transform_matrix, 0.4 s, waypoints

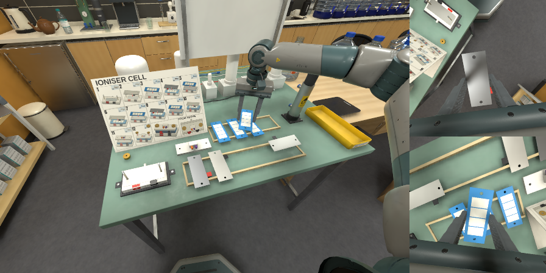R 645 -261 907, 0 -1 -100, 36 93 0, 55. L 521 482 1118, 0 0 -100, -80 60 0, 55. Base. Camera 136 -10 1335, 70 -9 -71, -13 -99 0
right matrix: -0.933 0.360 0.004 0.645 0.360 0.933 -0.006 -0.261 -0.006 -0.004 -1.000 0.907; gripper: 0.055
left matrix: -0.603 -0.798 -0.003 0.521 -0.798 0.603 0.004 0.482 -0.001 0.004 -1.000 1.118; gripper: 0.055
base: 0.000 0.000 0.000

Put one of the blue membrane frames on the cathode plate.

right matrix: -0.736 0.677 -0.001 0.578 0.677 0.736 -0.004 -0.100 -0.001 -0.004 -1.000 0.908; gripper: 0.044
left matrix: -0.603 -0.798 -0.002 0.521 -0.798 0.603 0.003 0.482 -0.001 0.004 -1.000 1.118; gripper: 0.044
